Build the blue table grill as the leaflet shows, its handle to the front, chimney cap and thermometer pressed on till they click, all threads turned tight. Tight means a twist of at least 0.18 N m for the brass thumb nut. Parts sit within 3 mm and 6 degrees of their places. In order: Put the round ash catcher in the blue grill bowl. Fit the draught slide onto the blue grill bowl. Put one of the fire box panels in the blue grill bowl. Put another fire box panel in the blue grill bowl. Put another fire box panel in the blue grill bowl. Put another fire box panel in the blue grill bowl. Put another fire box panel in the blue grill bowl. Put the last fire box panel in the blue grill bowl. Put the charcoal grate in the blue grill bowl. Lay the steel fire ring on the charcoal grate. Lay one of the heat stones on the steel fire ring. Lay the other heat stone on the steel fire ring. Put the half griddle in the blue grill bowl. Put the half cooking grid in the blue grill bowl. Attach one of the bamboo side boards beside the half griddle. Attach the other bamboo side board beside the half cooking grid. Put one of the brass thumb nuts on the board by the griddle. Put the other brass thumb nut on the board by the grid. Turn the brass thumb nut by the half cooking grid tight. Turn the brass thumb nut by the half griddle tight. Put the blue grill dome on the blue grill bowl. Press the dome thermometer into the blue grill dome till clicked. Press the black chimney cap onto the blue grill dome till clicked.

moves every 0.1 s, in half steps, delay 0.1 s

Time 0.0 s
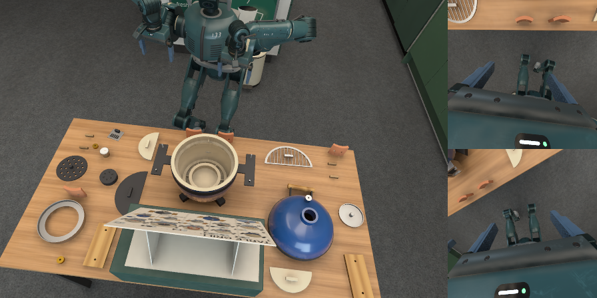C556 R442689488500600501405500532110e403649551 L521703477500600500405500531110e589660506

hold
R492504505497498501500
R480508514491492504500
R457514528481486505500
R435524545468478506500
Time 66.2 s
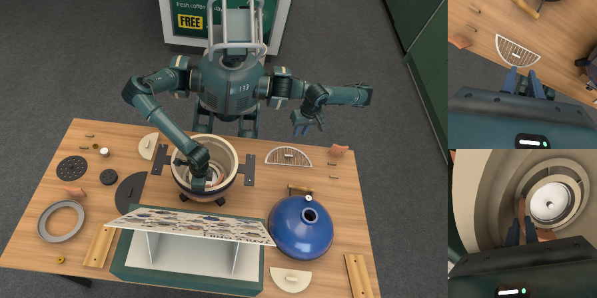C556 R492750372502600500509500600012e438671421 L589722421500600500401500483024e649697455

hold
hold
hold
R500500500500500500512
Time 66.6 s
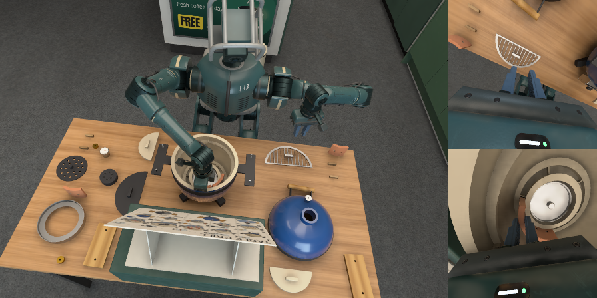C556 R493750372499600500509500600012e441671420 L589722421500600500401500483024e649697455

hold
hold
hold
hold
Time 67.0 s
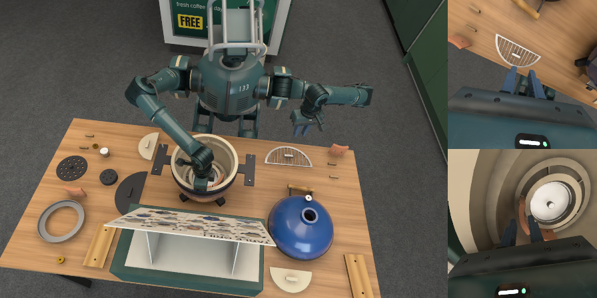C556 R493750372499600500509500600024e441671420 L589722421500600500401500483024e649697455

hold
hold
hold
R500492500
R500482500
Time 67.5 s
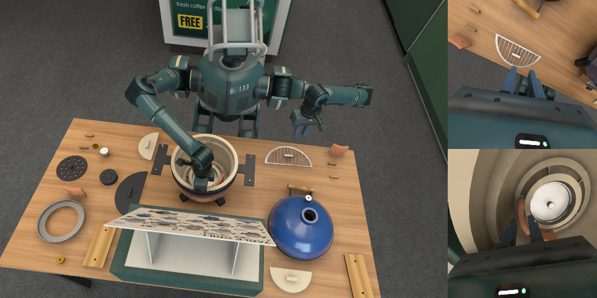C556 R493750372499600500509500600024e441671420 L589722421500600500401500483024e649697455

R500468500
R499454502
R497436501e501474517
R496426500e504470521
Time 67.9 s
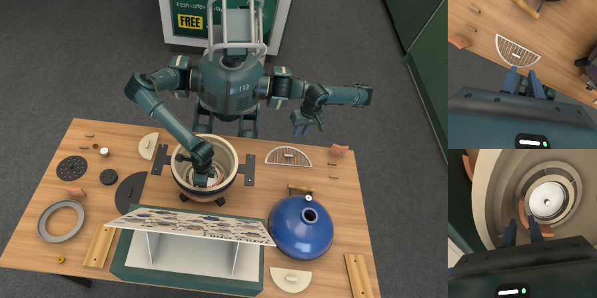C556 R493742372499600500509500600024e440669422 L589722421500600500401500483024e649697455

R484424500e494474522
R463430499500500500508e479480523
R434450500e458488526
R411474500e443498529
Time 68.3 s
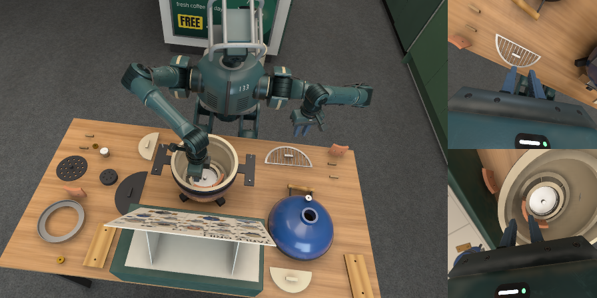C556 R487726372499600500509500600024e438663427 L589722421500600500401500483024e649697455

R401490498e436506529
R395498500e436510529
R397506501
R396514498e434534524
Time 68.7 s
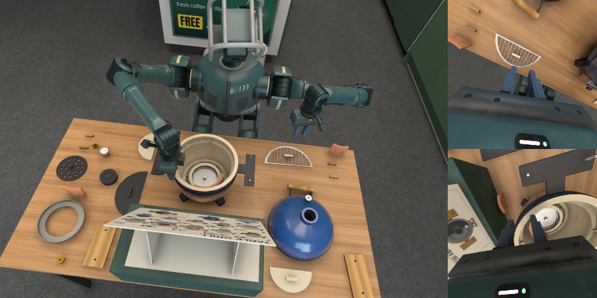C556 R462724372499600500509500600032e421665435 L589722421500600500401500483024e649697455

R392522498
R386526499500502500500
R386528499e441548528
R384530498
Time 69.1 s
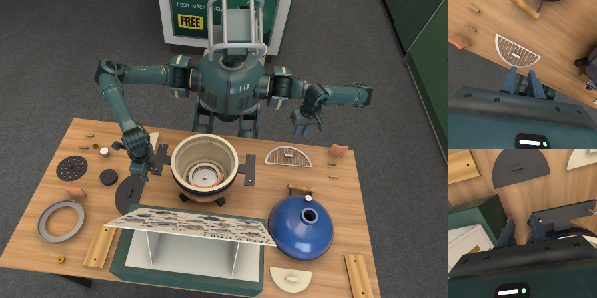C556 R440729372500600500510500599032e410671440 L589722421500600500401500483024e649697455

R384530498
R385528501
R385530501
R386530499500502500500
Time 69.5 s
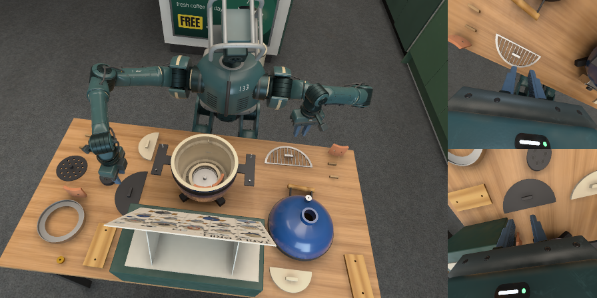C556 R414736372500600500510500599032e400681445 L589722421500600500401500483024e649697455

R384530498
R384530498
R384530498
R386530499
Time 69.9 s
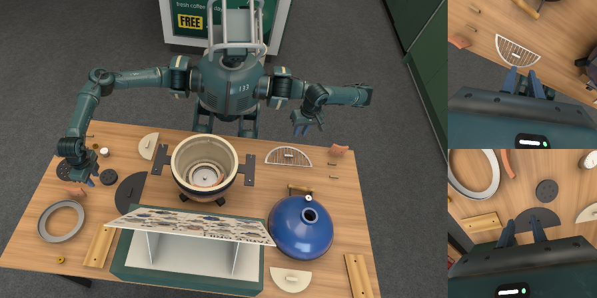C556 R388742372500600501511499599032e396688447 L589722421500600500401500483024e649697455

R393528499
R406524497
R430518495
R458510496
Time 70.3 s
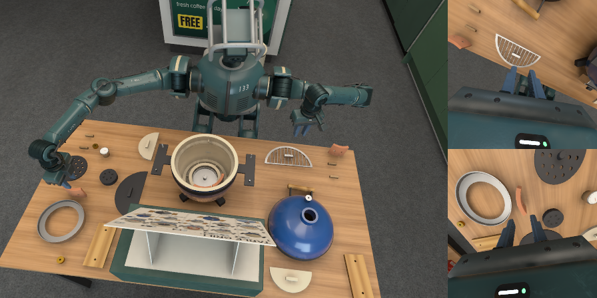C556 R366748373500600501511499599032e398694441 L589722421500600500401500483024e649697455

R480504498
hold
hold
hold
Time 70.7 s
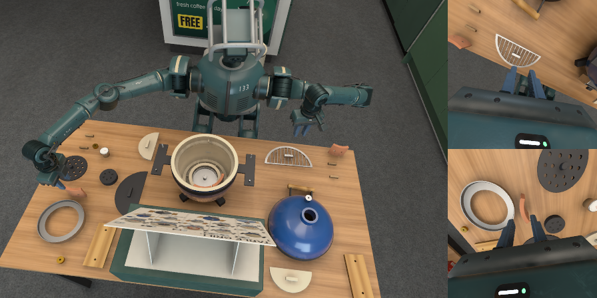C556 R362749373500600501511500599032e400696437 L589722421500600500401500483024e649697455

hold
R500510500
R501522498498502499500
R501536498
R502546501
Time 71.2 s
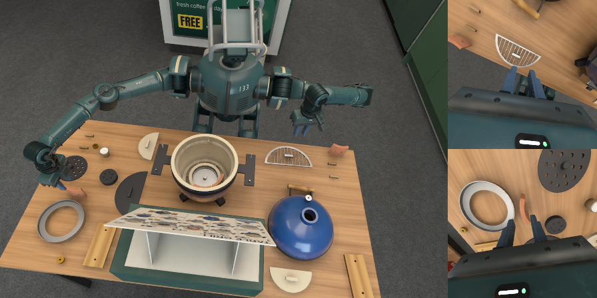C556 R362751372500600500511500599032e400697438 L589722421500600500401500483024e649697455

R502548501
R500544500
R500532500
R500518500
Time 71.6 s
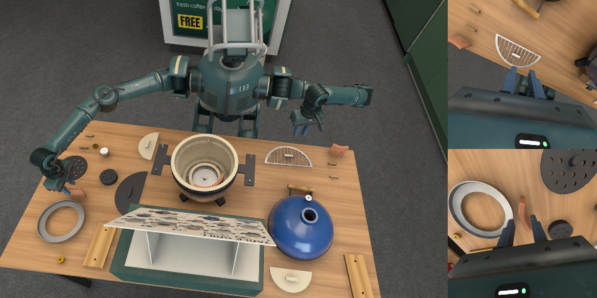C556 R363761373500600500512500599032e398701439 L589722421500600500401500483024e649697455

R500508500
hold
hold
R500500500500500500468
